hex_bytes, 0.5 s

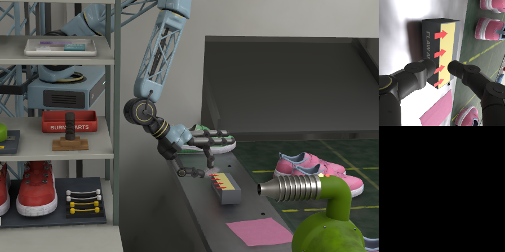R 76 709 1856, 73 67 15, 66 -74 13, 16, tips 0 -21 176, 30 125 157, 0 18 178, -30 122 159. Base. Camera 802, 1 30 96, 100 -4 0

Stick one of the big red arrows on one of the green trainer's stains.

81D74C94A5DC7F97FEE47800800800800800800800800800800800800800800800
